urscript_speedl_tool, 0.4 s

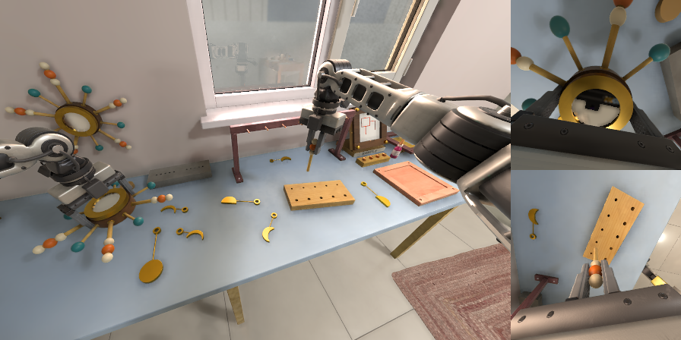R 184 287 465, -3 100 -1, 70 1 -72, 20. L -397 378 302, 5 100 6, 43 -7 90, 105. Base. Camera 487, 0 63 78, 100 0 0

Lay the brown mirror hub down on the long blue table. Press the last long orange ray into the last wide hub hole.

speedl(in_tool([0.000, 0.000, -0.001, 0.00, 0.00, 0.00]), a=5) # right
rq_move(255) # right
speedl(in_tool([-0.165, 0.106, -0.026, -0.41, -0.13, 0.53]), a=5) # left
rq_move(35) # left
set_base([0.000, 0.000, 0.000])
